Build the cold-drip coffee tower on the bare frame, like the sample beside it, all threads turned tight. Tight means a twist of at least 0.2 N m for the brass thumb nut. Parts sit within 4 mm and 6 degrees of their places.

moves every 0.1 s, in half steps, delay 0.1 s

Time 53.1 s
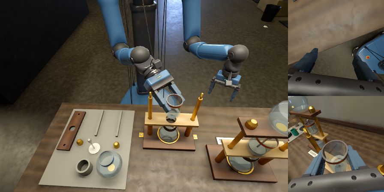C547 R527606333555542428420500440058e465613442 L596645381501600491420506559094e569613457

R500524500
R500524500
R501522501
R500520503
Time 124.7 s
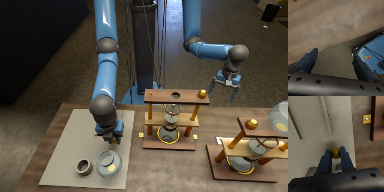C547 R467650323500600500600500495025e459588402 L596645381501600491420506559094e569613457

B498494500
B493483500
B489471500
B485463500
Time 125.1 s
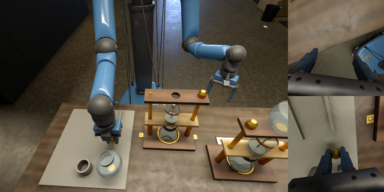C547 R464650323500600500600500495025e456587403 L593646382500600491420506559094e566613458

B483458500
B483456500
B484459500
B486465500
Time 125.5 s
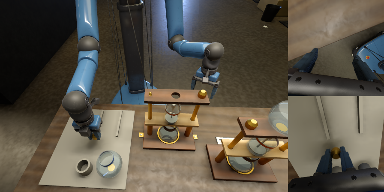C547 R440650329501600500600499495025e432588408 L569645387501600491420507559094e543613463

R503500500 B490474500
B494484500
hold
hold
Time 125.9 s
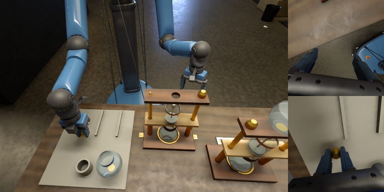C547 R431650331501600500600499495025e423588410 L560645389502600491420507559094e534613465

hold
hold
hold
hold
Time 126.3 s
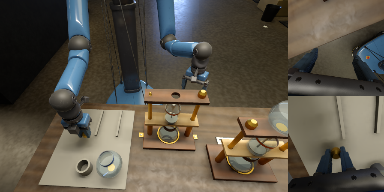C547 R433650330500600500600500495025e424588410 L562645389501600491420506559094e535613465

hold
hold
hold
hold
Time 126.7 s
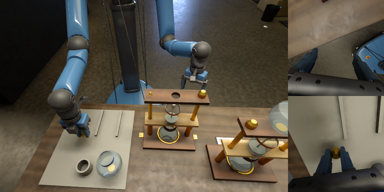C547 R432650330500600500600500495025e424588410 L561645389501600491420506559094e534613465

R511482497500490500500
R524462494500478500500
R534446492500470500500
R541440491500466500500
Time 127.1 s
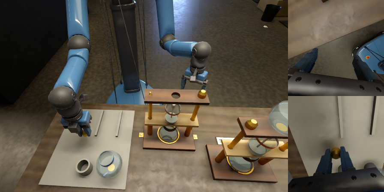C547 R436645329500600500600500506025e425586409 L561645389501600491420506559094e534613465

R543438490500464500500
R542438492500462500500
R542438492500462500500
R542438492501464499500
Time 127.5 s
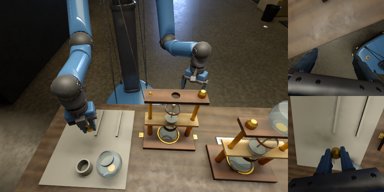C547 R446630327500600500593500537025e431580405 L561645389501600491420506559094e534613465

R546438493501464499500
R546436493500464500500
R548436494500464500500
R549436496500464500500
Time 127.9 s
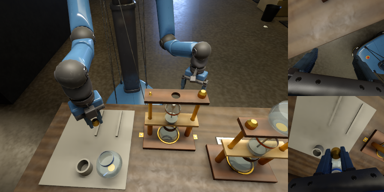C547 R456616325501600500579499561025e437572401 L561645389501600491420506559094e534613465

R552436498500464500500
R554436500500464500500
R560434502500462500500
R563434505500464500500
